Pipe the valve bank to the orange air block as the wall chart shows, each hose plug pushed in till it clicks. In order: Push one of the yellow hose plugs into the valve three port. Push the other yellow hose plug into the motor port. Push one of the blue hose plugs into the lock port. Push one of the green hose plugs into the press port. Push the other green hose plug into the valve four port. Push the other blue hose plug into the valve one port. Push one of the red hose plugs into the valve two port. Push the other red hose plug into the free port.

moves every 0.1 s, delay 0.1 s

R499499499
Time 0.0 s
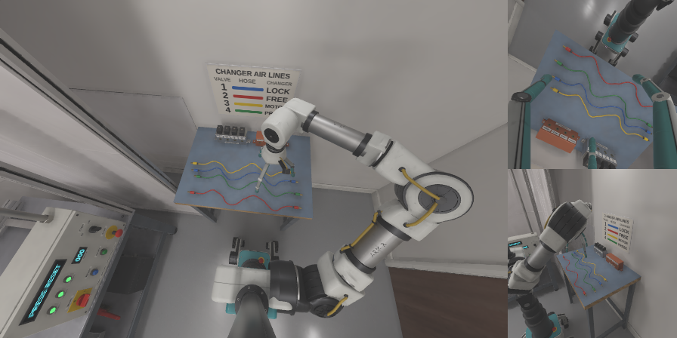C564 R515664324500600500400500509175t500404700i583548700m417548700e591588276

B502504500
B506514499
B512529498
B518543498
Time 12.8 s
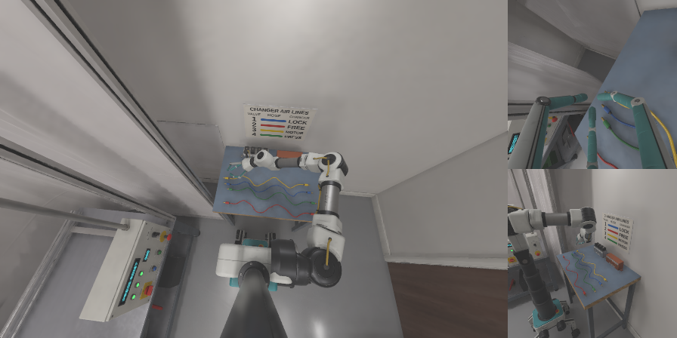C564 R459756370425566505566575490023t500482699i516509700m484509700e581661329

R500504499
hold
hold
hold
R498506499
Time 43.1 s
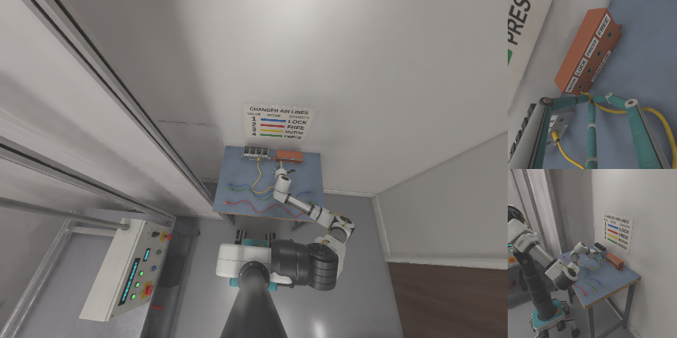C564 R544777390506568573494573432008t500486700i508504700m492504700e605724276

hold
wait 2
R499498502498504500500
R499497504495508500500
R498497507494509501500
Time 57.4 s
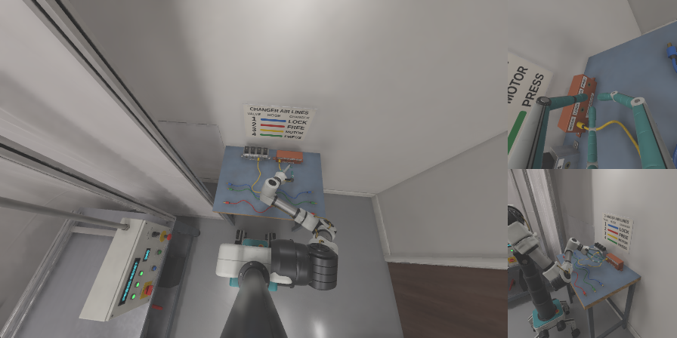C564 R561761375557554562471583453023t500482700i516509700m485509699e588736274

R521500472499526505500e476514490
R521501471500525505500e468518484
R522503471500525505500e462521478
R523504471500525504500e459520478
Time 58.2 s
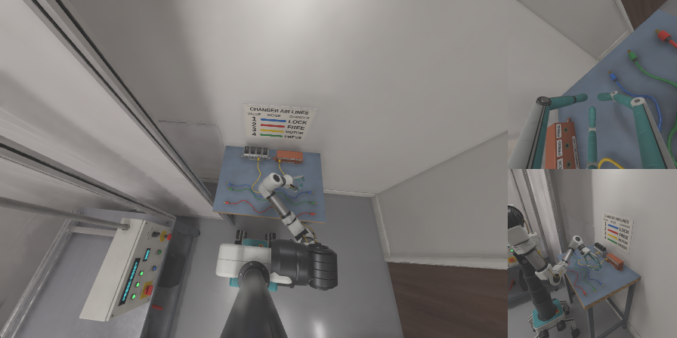C564 R578765354574563522441577478023t500482700i516509700m485509699e566747264

R524531477501521504500e458508482
R521534482501517503500e462506484
R515530489502510502500e471503487
R509523494e481502491
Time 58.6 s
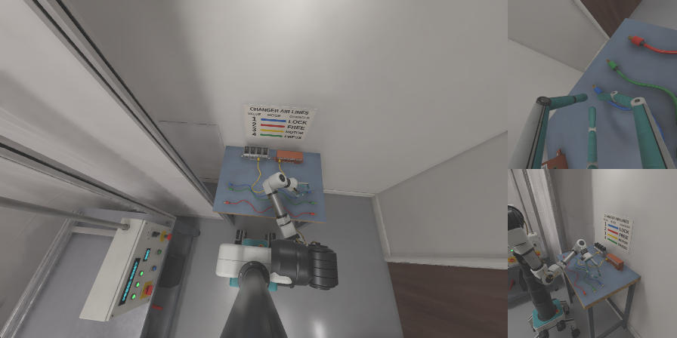C564 R586776345574567505433574494023t500482700i516509700m485509699e552750258

R504512498501502500500e490501495
hold
hold
R499499499
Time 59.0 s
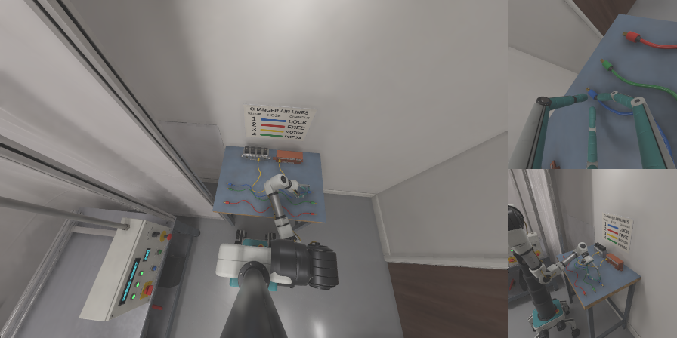C564 R588780344574567503433574497023t500482700i516509700m485509699e547751255

hold
hold
R501500499i499500500
R503502498t500511496i487492495m513492495e495500498
R506506498500501499500t500502500i498499500m502499500e492500497
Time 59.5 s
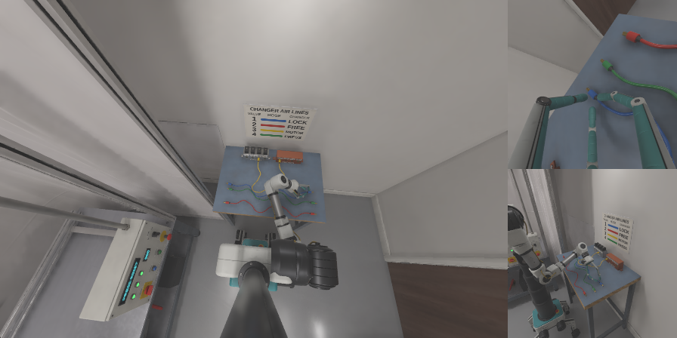C564 R589780344574567504433574497022t500483699i515509699m485509699e547751255

R507509497t500506499i492496498m508496498e491500496
R507510498t500517493i479488490m521488490e496500497
R505510499t500502499i497498499m503498499
R503507499501500500500t500493503i508505503m493505503
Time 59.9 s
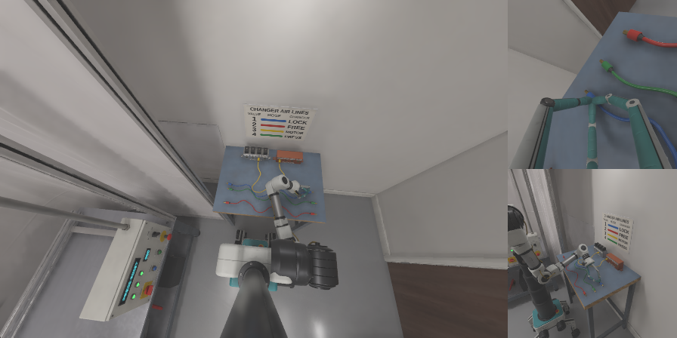C564 R591784344575567503434575497000t500494696i504502696m496502696e545751254

R502505499
Ri506505503m494505503
Ri502501501m498501501
hold
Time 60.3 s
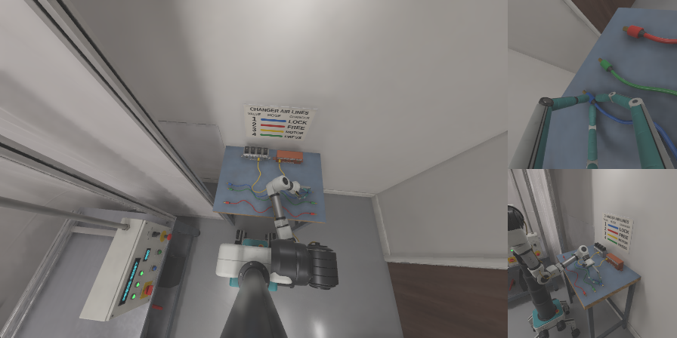C564 R592786344575567503433575498015t500486699i512507699m488507699e545751253

hold
Ri495497500m504497500
hold
Ri496498500m504498500
Ri496499500m504499500
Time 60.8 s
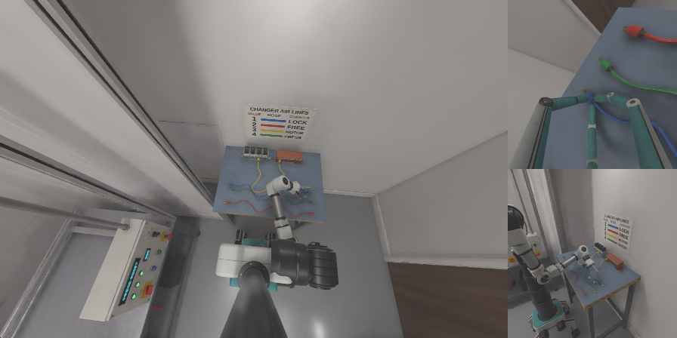C564 R592786344575567503433575498011t500486699i510505700m490505700e545751253

Ri495499499m506499499
Ri493498498m508498498
Ri491498497m509498497
Ri490498497m510498497
Ri489498496m511498496
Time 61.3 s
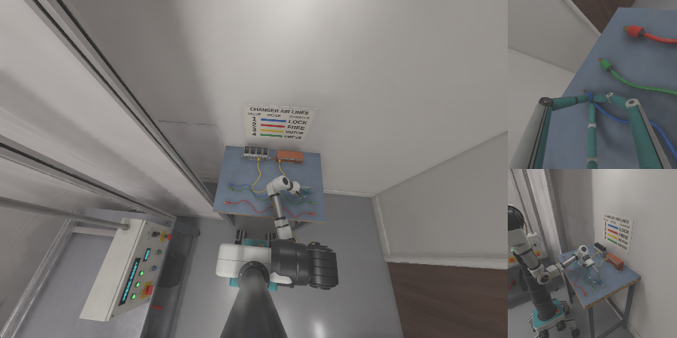C564 R592786344575567503433575498010t500486699i509504700m491504700e545751253

hold
hold
R499496499
R499492500
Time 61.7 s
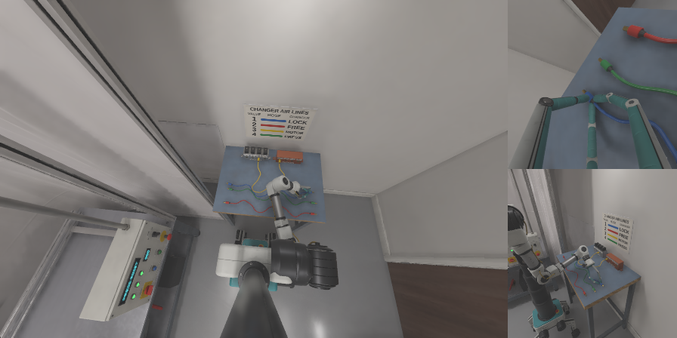C564 R592786344575567503433575498009t500486700i509504700m492504700e545751253

R499486500
R499480501e492499505
R499475502e485498508
R499472503e484498510
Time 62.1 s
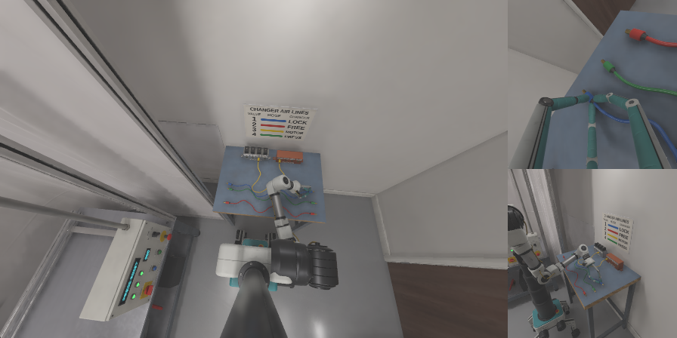C564 R592782344574567503433575498009t500486700i509504700m492504700e544751254

R499474504e487497511
R499479504e490497510
R500486502e493498507
hold
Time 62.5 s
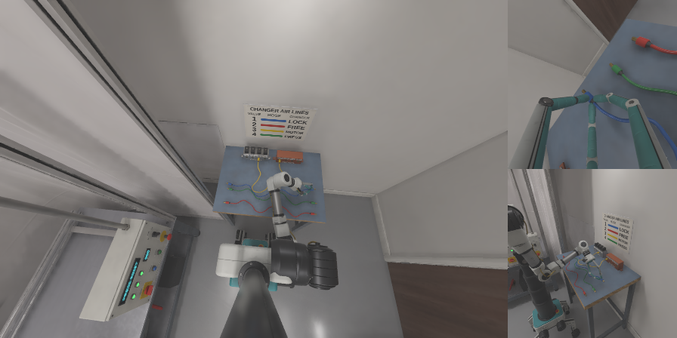C564 R592774346574567503433574498009t500486700i509504700m492504700e539750257

hold
hold
hold
R498495503500498498500
R497491508500496496500
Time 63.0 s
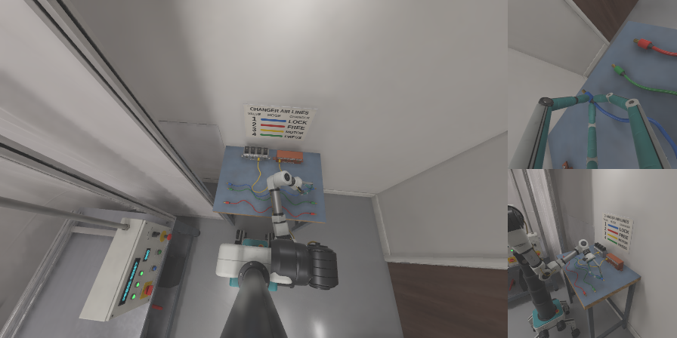C564 R592773346574567503433575498009t500486700i509504700m492504700e538750258

R494483517501491493500
R492478523501487491500
R489474527502484490500
R487474527502482490500
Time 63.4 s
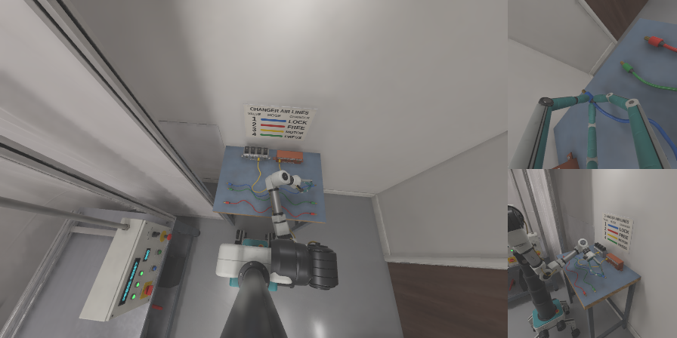C564 R591768351578562510439579493009t500486700i509504700m492504700e540750259

R485476525502481491500
R483479523503480492500
R482483520503480493500
R481485517503480494500
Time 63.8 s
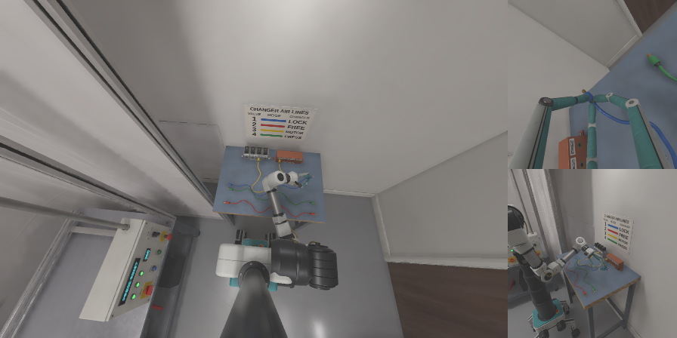C564 R587760361580553528450585483009t500486700i509504700m492504700e545750258

R479488515502479496500
R477491512501479497500
R475494510501479499500
R475496508501479500500
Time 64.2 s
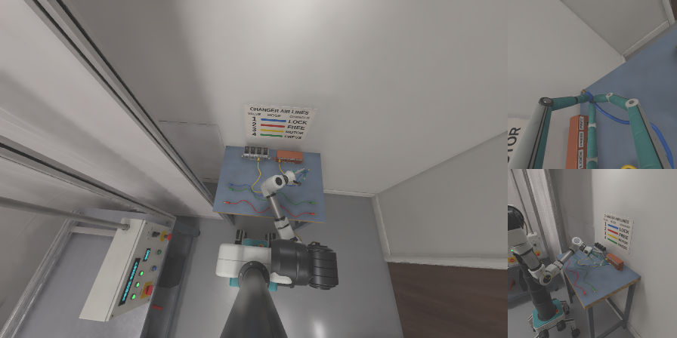C564 R580756368574548547460588474009t500486700i509504700m492504700e550751253

R475498508500479500500
R476500507499479501500
R477502507498479501500
R479504507498479502500
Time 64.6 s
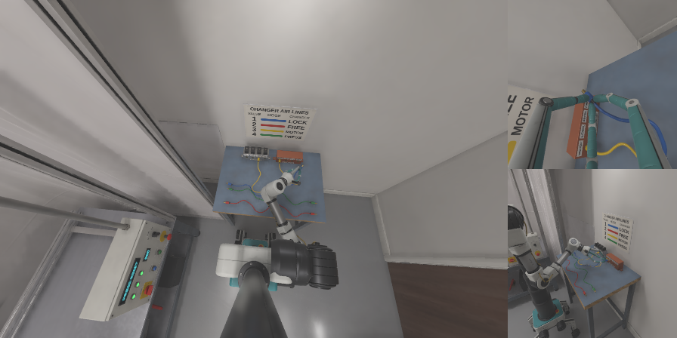C564 R571755373561548563467588465009t500486700i509504700m492504700e556752248

R481506507497479502500
R483508507496479503500
R485511507494480503500
R486513507493480504500
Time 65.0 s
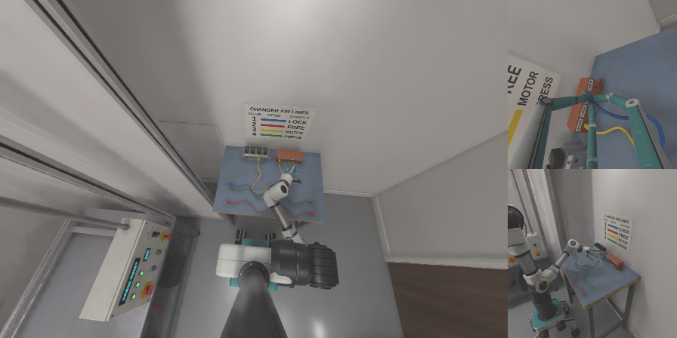C564 R564758376543552574475586455009t500486700i509504700m492504700e564751244

R489516508492481503500
R491518509491481503500
R492523513491481503500
R493527517490482503500e528490515
